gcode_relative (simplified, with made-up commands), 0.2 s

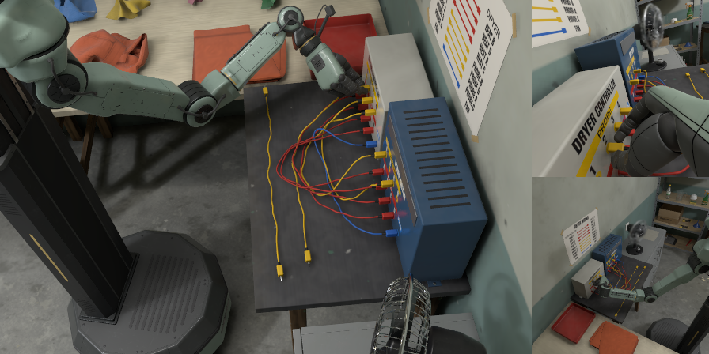R 707 366 123, 75 13 -65, 17 -99 -1, 4, tips 13 40 148, 21 72 150, 9 54 75, -13 52 67. Base. Camera 714 -761 1222, -16 58 -80, 98 17 -7

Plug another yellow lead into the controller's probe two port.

G91 G1 X-13.5 Y-7.3 Z10.4 A-0.2 B1.8 C2.1 S6.9
